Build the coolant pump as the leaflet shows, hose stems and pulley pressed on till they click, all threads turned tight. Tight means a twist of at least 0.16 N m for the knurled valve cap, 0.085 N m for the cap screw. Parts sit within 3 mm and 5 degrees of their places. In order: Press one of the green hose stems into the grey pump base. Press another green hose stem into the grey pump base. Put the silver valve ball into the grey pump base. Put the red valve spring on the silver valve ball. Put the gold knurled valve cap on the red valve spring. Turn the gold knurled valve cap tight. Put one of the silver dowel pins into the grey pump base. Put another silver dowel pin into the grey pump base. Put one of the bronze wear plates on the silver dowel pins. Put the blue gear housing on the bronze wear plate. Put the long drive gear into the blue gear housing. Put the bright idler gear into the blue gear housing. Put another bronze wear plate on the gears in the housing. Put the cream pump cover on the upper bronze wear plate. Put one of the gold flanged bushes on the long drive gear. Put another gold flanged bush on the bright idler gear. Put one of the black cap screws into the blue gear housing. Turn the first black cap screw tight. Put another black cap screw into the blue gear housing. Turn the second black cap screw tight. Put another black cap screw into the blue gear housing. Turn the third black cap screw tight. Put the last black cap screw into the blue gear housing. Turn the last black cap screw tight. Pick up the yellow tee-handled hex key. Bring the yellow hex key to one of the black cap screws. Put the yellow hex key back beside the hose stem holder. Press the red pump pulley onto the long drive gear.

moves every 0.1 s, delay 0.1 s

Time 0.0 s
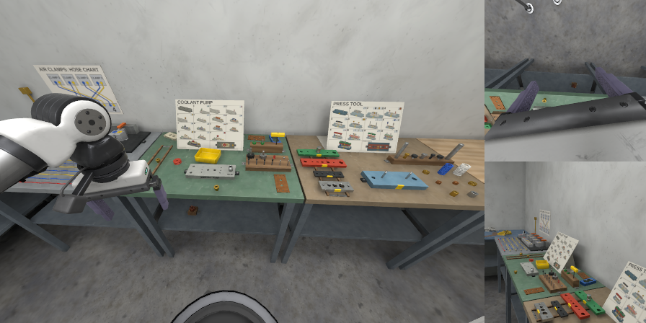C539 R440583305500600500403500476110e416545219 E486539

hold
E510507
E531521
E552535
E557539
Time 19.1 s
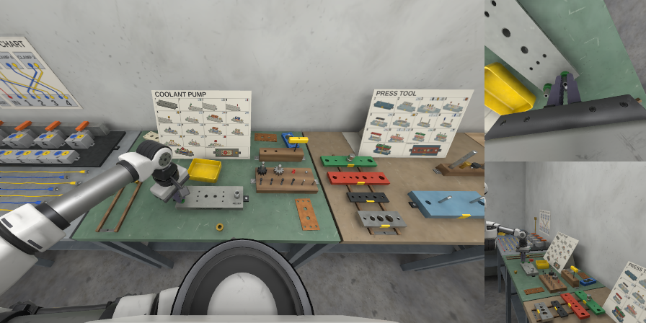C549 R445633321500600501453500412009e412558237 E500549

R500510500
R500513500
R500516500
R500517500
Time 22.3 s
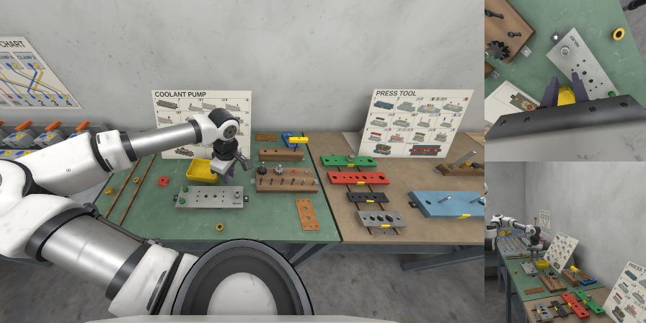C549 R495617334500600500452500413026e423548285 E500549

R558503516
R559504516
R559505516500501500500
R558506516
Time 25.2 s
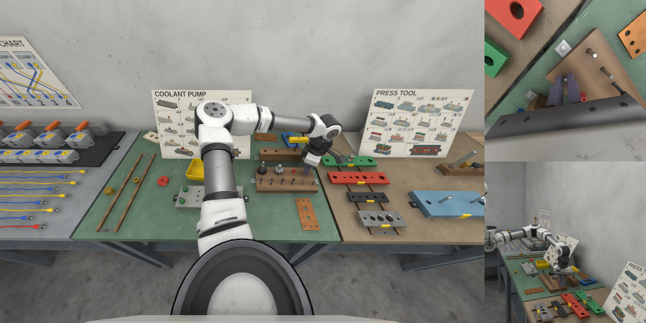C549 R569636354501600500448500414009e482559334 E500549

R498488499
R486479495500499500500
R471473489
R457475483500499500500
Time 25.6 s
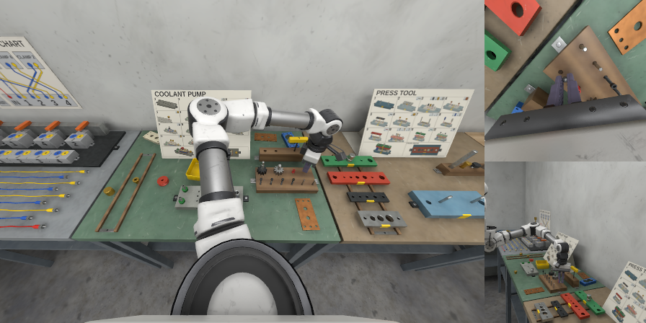C549 R563628352501600500449501414009e475554331 E500549

R447482479
R443488478500499500500
R441491477
R441494477499499501500
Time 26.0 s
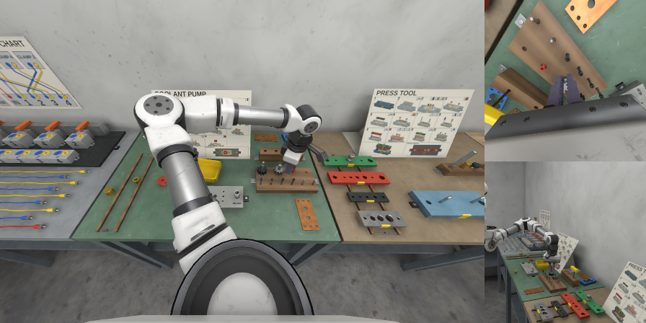C549 R543622344502600501450502413009e458549322 E500549

R441497477499498501500
R441499477
R441502477
R443506478499499500500
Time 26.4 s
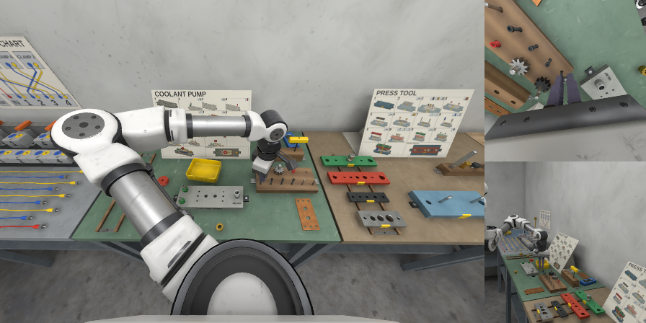C549 R514621333501600501452501413009e431547297 E500549

R448509480
R462513485500499501500
R476514490500499501500
R489510496
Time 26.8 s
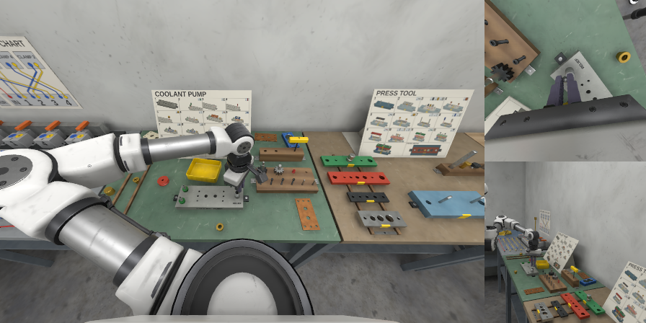C549 R497626326501600501453501412009e420551279 E500549

R496504499
hold
hold
R501502500
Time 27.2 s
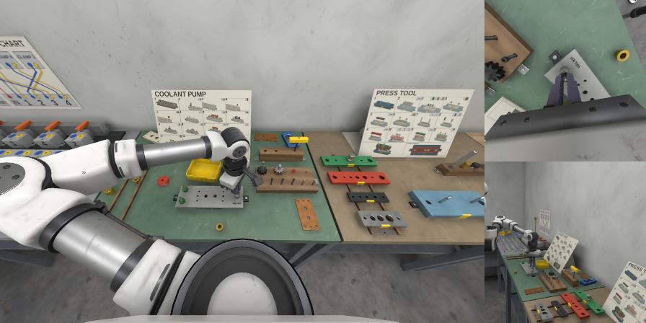C549 R496627326501600500453501412009e419551278 E500549

R501505501
R500506500
R500506500
hold
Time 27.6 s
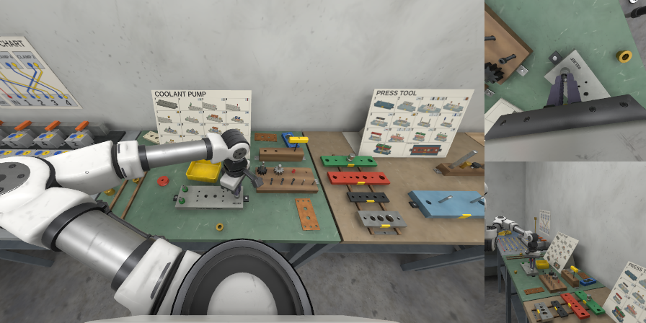C549 R496629326501600500453501412009e419552279 E500549

R500501500
hold
hold
R500500500500500500514
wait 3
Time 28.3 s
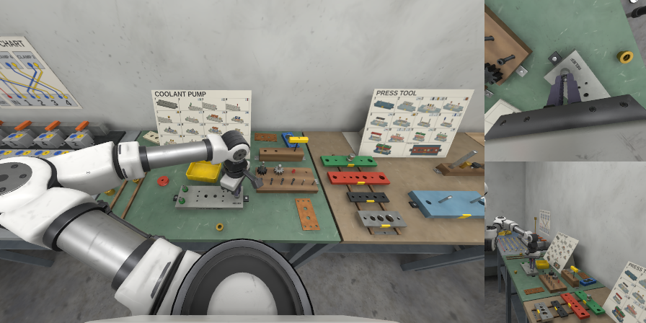C549 R496630326501600501453501412009e419552279 E500549

hold
hold
R500499500
R500496500
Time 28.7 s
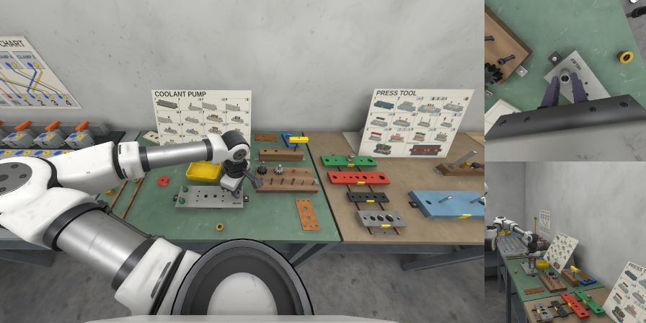C549 R496630326501600500453501412023e419552279 E500549

R509490505500500500503
R524482512
R540480519500501500500
R551483525
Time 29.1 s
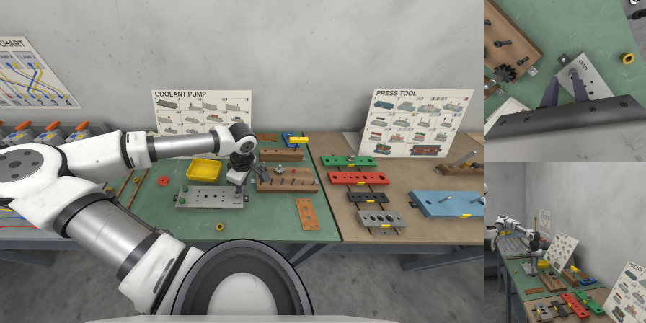C549 R506623331501600501453501412026e425549289 E500549

R557489527500501500500
R559493528500502500500
R559497528
R559501528500501500500
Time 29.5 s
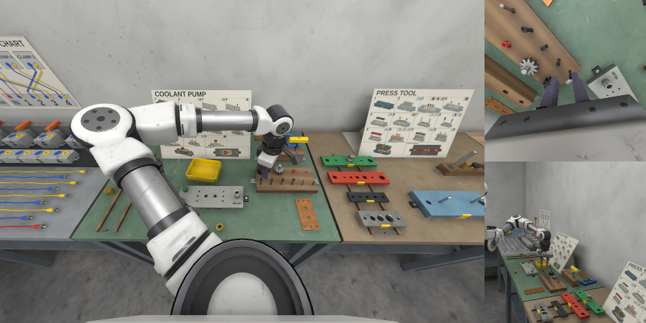C549 R531619342500600500451500413026e445547313 E500549

R556507527
R552514526501501499500
R541520520501501499500
R526524513
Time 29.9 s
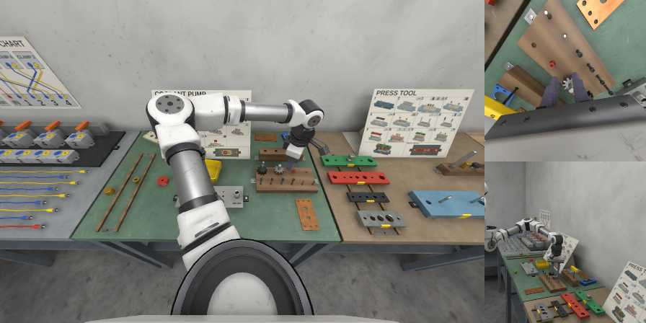C549 R551623352500600500450500414026e462550325 E500549

R512520506500501500500
R503510503
hold
hold
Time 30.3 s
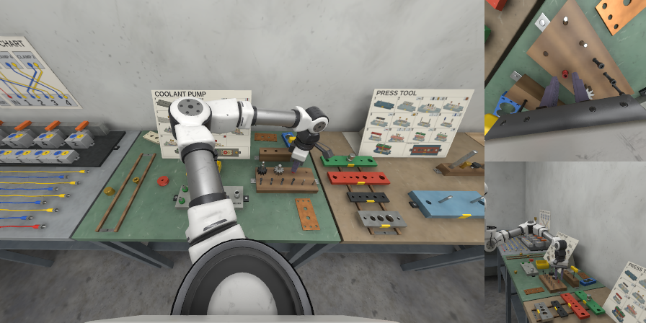C549 R556630355500600500449500414026e470555329 E500549

hold
R500504499
R500508499500500499500
R500509500
R500508501
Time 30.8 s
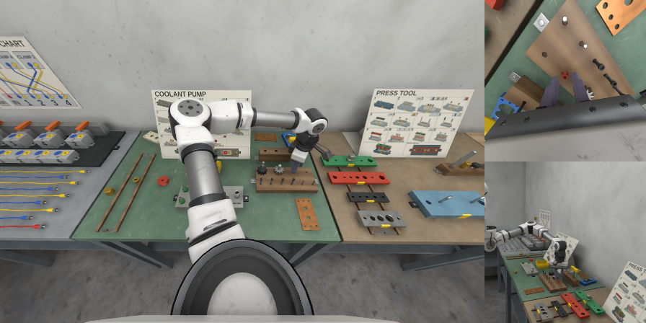C549 R556632354501600500449500414026e469556330 E500549

R500507500
R500507500501500500474
hold
R500502500
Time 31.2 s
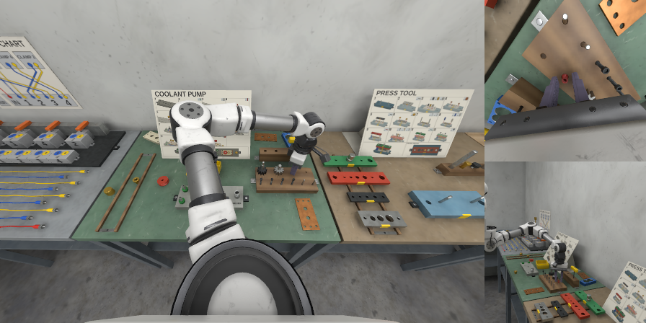C549 R556635354501600501449501414026e469557330 E500549

hold
hold
hold
R500498500
R500489500
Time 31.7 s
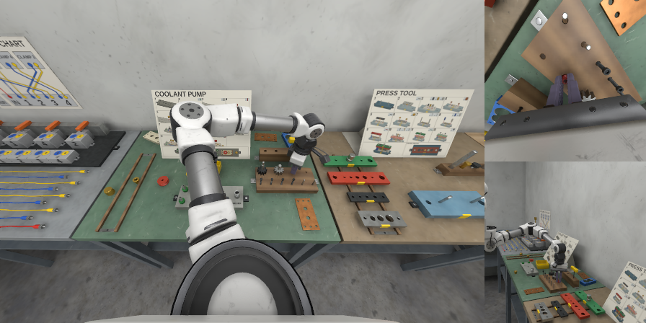C549 R556635354501600501449501414010e469557330 E500549

R497477499
R485471493
R472470486
R458476480499499500500
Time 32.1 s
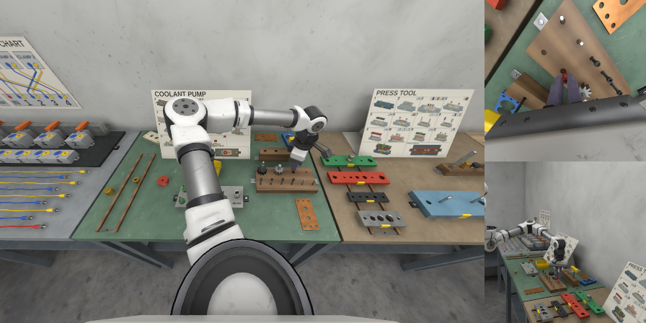C549 R552625352501600501449502414010e462551325 E500549

R448483476499498500500
R444490473
R443494472499499501500
R442497472499499501500
